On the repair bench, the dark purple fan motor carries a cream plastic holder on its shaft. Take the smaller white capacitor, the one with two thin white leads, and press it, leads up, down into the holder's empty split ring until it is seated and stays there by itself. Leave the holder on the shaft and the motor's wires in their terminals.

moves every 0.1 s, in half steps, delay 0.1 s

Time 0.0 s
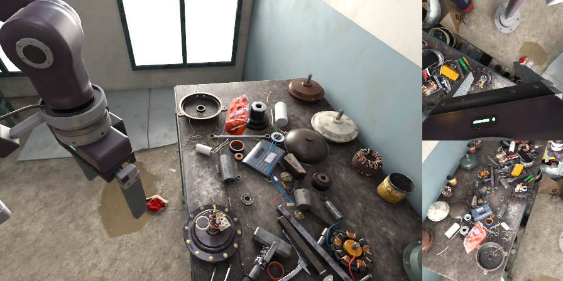C546 R457593308500600500419500559110e399502312

hold
R505508513500502500500
R515518533500504500491
R526532559502512499500
R535542577505524497490
R537548590510534497500
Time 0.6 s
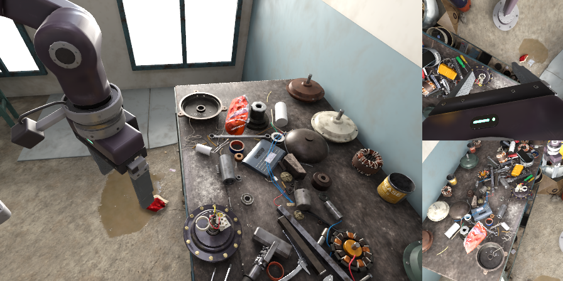C546 R460597316500600500423500563092e402504314

R539550593511540496489
R541550592511540496500
R541550592510542497489
R541548592510542494500
R541548592510542494491
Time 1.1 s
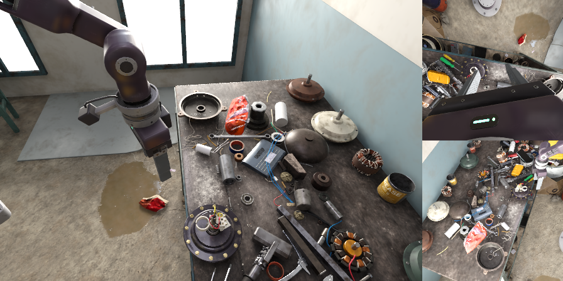C546 R470609338504600507448496585069e413511325

R540548590510542494500
R541550592511542496496
R539550593511542496500
R541548592511542496500
R541548592510542494500
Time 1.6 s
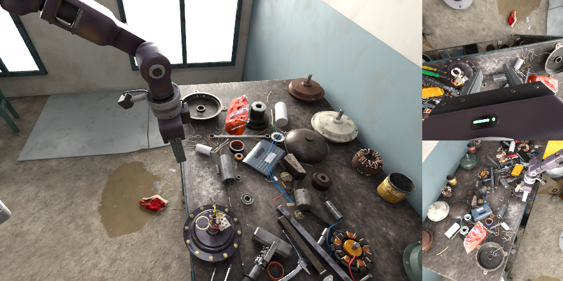C546 R479621360511599512480490597056e420521338

R543550591510542494500
R540552590510542494500
R539556589511542496500
R540560586511542496500
R540566583510542494500
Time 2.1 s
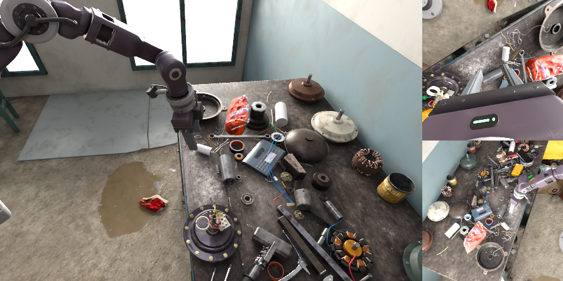C546 R488634382518597514515483598056e424537354

R539574577509536495500
R536582567507524496500
R527580549505514497500
R519566528
R511542514
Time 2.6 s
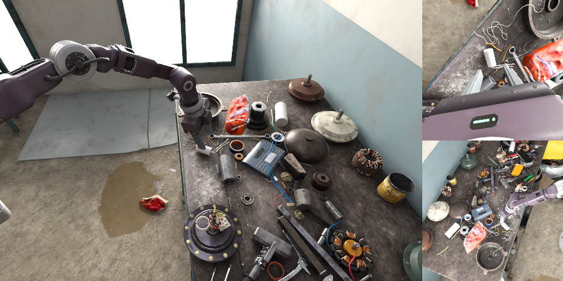C546 R496653397524596514536478591056e428562365

hold
R503504501
hold
hold
R503518501500500500489
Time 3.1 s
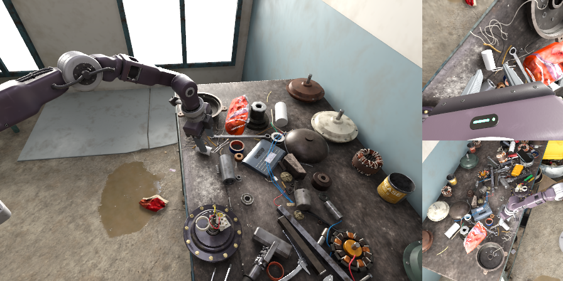C546 R497657398524596514536477591056e429568366

R505536501500500500481
R508550502
R507550503
R505542501
R503530501
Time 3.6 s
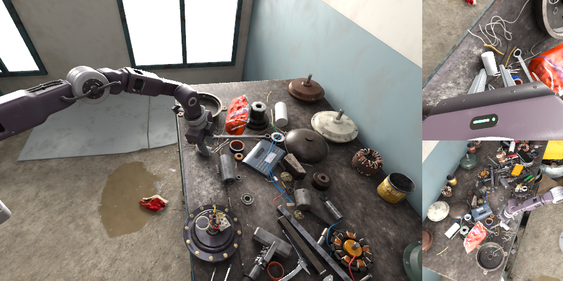C546 R498666399524596514536478591037e430576365

hold
hold
R500500500
R500500500500500500463
hold
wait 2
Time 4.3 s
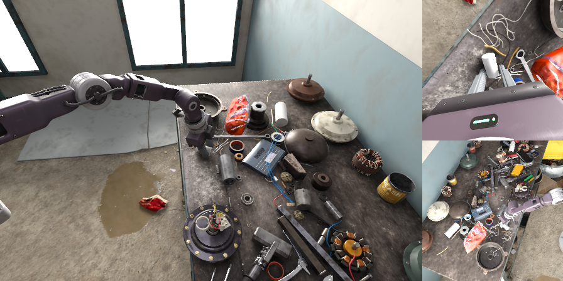C546 R499669399524596514536478591037e431580365

hold
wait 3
R501478490
R501456478499500498500
R501434462496498486500
R501430451494496474500
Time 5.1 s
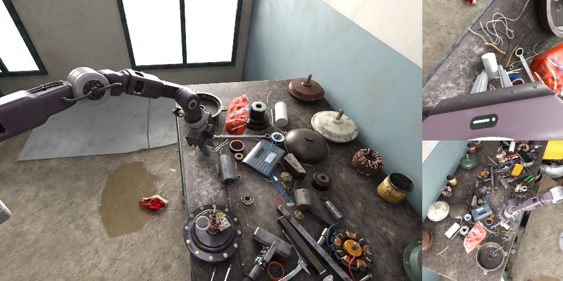C546 R499665397525596514535477591029e431575365

R497434444491496466500
R497444444491496461500
R495456445490496460500
R492460444489496458500
R492466444490498460500
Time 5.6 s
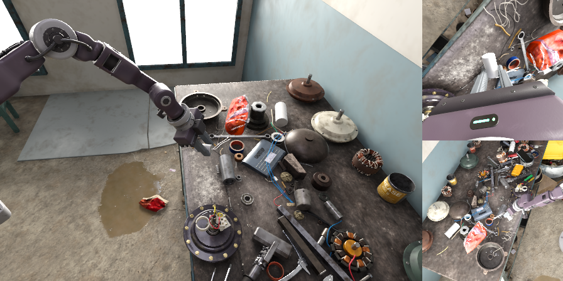C546 R498650384550586511525474593029e418553370

R489470443490498460500
R489474443490496460500
R488476442489496458500
R488480442491496458500
R487480443491496458500
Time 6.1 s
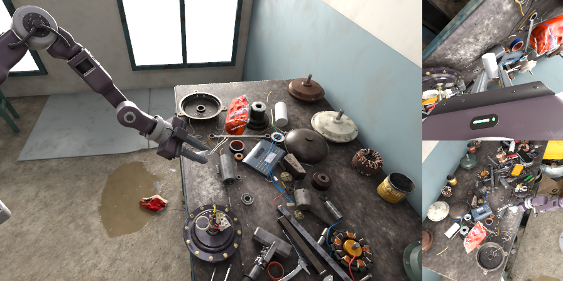C546 R496643371576565507513475596029e407553378

R485480444491498458500
R485480444489498458500
R484480442490496457500
R482482443491496458500
R482484443491496458500
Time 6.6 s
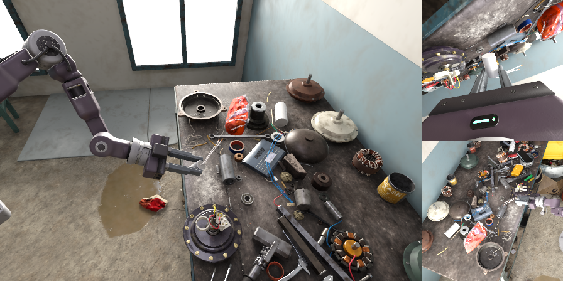C546 R492638357593536506501480598029e403569384

R482484443491496458500
R482486443490496457500
R482488443491496458500
R486490445491496458500e507620468
R489492443491496458500
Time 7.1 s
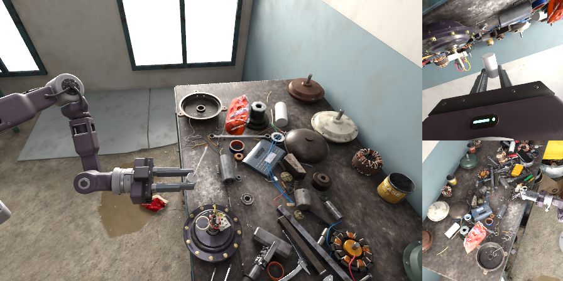C546 R488634343600502509491488599029e403596383

R497496444491496458500e525604445
R501500443493496460500e547582435
R514504442493498465500e555568428
R528508441494498471500e551560425
R537510450497498483500e545540436
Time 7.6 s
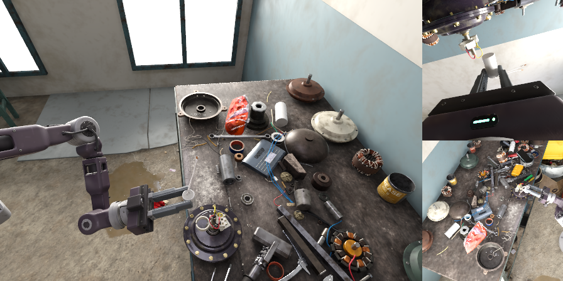C546 R487633329594469514486499599029e411620370

R536510462499500494500e540516453
R524506478e527500475
hold
hold
hold
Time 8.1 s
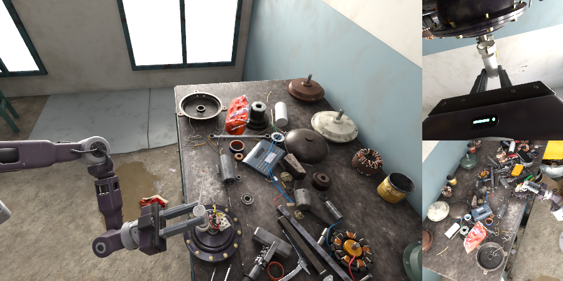C546 R494634321591462515485502599029e419625359

hold
hold
R501510502e504502495
R501518502e508502490
R499520503e510502489
